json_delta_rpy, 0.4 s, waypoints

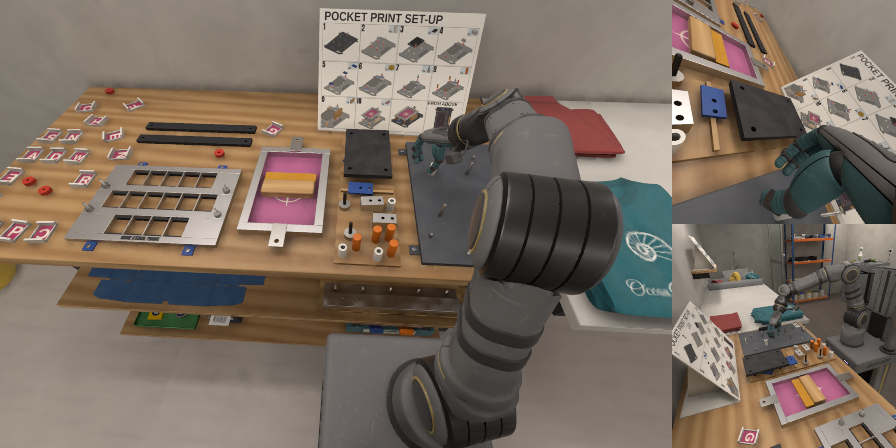R 525 -18 82, 2 1 -100, 82 57 2, 28, tips 13 19 104, 18 59 105, 3 60 106. Base. Head 3 54. Camera 13 162 542, 58 3 -81, 5 -100 0

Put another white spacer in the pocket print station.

{"arm": {"position": {"x": -142.1, "y": 124.5, "z": 1.8}, "rotation": {"roll": -0.3, "pitch": 1.0, "yaw": 21.7}, "grip": 0.35, "thumb": {"thumb_x": 0.1, "thumb_y": 0.0, "thumb_z": 0.0}, "index": {"index_x": 0.0, "index_y": 0.1, "index_z": 0.0}, "middle": {"middle_x": 0.0, "middle_y": 0.1, "middle_z": 0.0}}, "base": {"forward": 0.1, "left": 0.0, "turn_left": 0.0}}
